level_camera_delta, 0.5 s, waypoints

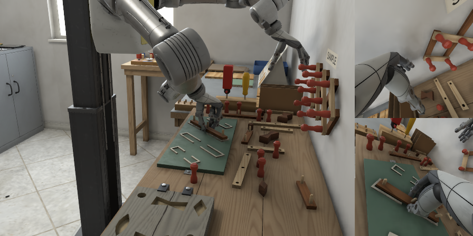R 114 412 1104, 1 100 2, 87 -2 50, 17, tips 15 31 134, 26 64 136, 6 65 135, -11 46 60. L 419 218 1213, 0 100 0, -99 0 14, 104, tips 9 10 133, 25 -112 135, 7 -113 135, -11 -113 131. Camera 1275, 0 33 95, 100 0 0

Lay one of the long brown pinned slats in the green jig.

R496503501500500500485t499512497i499494499m500494498r500499501 L500500500500500500500
